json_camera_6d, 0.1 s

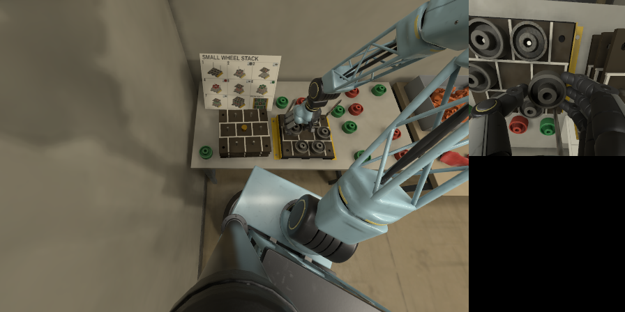R 322 -150 835, -1 33 95, -100 -1 0, 68, tips 0 -46 176, 30 34 177, 0 46 178, -30 35 178. Base. Camera 869, 0 -33 -94
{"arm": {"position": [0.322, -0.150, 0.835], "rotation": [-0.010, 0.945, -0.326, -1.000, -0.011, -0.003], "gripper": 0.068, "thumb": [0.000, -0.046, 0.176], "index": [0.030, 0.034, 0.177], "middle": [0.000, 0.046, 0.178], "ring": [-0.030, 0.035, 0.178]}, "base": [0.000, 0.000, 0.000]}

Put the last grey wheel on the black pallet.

{"arm": {"position": [0.320, -0.147, 0.841], "rotation": [-0.010, 0.945, -0.326, -1.000, -0.013, -0.007], "gripper": 0.053, "thumb": [0.000, -0.024, 0.171], "index": [0.030, 0.026, 0.176], "middle": [0.000, 0.026, 0.175], "ring": [-0.030, 0.025, 0.176]}, "base": [0.000, 0.000, 0.000]}
